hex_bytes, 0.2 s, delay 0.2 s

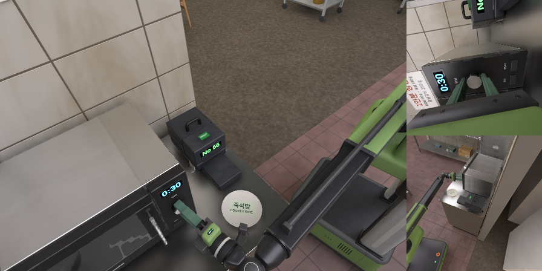R -134 692 336, -72 0 69, 5 100 6, 40. Camera 1749, -7 74 67, 100 10 0

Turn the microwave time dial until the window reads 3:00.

8037FC7FB809807C37B8A
